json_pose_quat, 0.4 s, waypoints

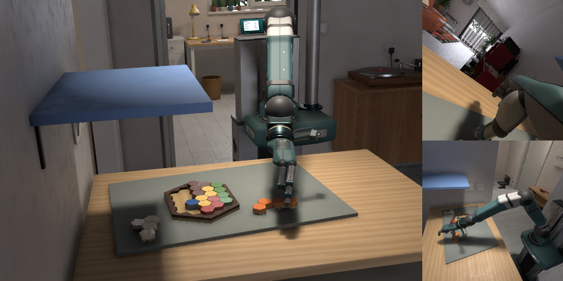R 731 -196 65, 31 -10 -95, 90 -28 33, 51, tips 15 2 124, 15 92 126, 6 44 74. Base. Camera 1664 -515 531, -94 15 -31, 17 98 -4
{"arm": {"position": [0.731, -0.196, 0.065], "rotation": [0.134, 0.795, 0.584, 0.097], "gripper": 0.051, "thumb": [0.015, 0.002, 0.124], "index": [0.015, 0.092, 0.126], "middle": [0.006, 0.044, 0.074]}, "base": [0.000, 0.000, 0.000]}

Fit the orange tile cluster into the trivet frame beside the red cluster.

{"arm": {"position": [0.727, -0.195, 0.044], "rotation": [0.134, 0.796, 0.583, 0.096], "thumb": [0.015, 0.001, 0.124], "middle": [0.006, 0.044, 0.073]}}
